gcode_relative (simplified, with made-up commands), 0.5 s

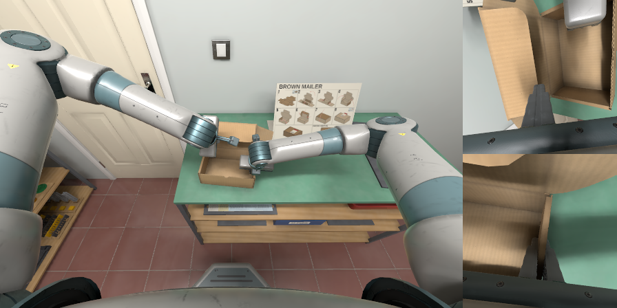R 568 -102 19, 37 -4 -93, -11 -99 0, 9. L 609 61 184, 64 -7 -76, -76 8 -65, 0. Base. Head 0 50. Camera 131 0 667, 64 0 -77, 0 -100 0

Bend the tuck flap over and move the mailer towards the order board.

T1 G91 G1 X0.0 Y0.0 Z0.0 A0.0 B0.0 C0.0 S0.0
T2 G91 G1 X4.2 Y0.1 Z-3.6 A0.1 B-0.7 C0.0 S0.0
